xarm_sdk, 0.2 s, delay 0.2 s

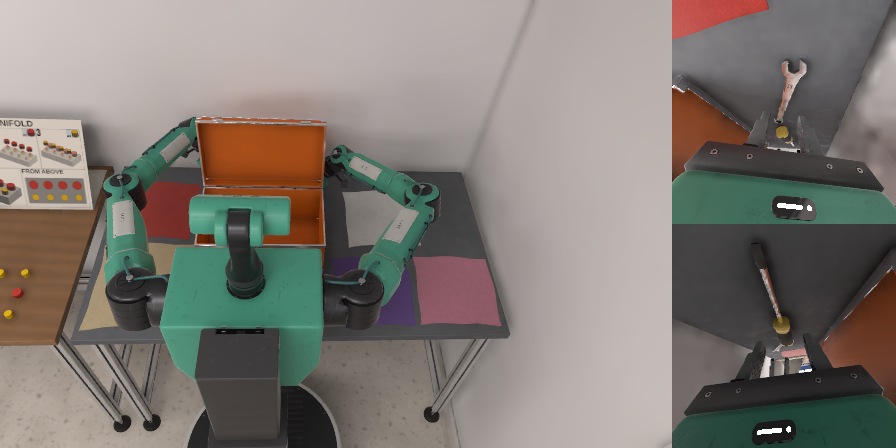R 708 -110 55, 0 73 -68, -100 -1 -1, 56. L 751 132 54, -22 -54 -82, 93 -37 -1, 39. Base. Camera -514 -97 1329, 63 -9 -77, -4 -100 8
right.set_servo_cartesian([708.4, -110.0, 54.7, -179.5, 47.1, -89.2])
right.set_gripper_position(435)
left.set_servo_cartesian([750.9, 132.5, 54.0, -179.6, 35.4, 68.6])
left.set_gripper_position(305)
base.move(0.0, 0.0, 0.0)

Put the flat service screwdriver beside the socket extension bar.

right.set_servo_cartesian([708.6, -109.4, 54.5, -179.5, 47.1, -89.2])
left.set_servo_cartesian([751.5, 128.1, 52.9, -179.8, 35.4, 68.5])
base.move(0.1, 0.0, 0.0)
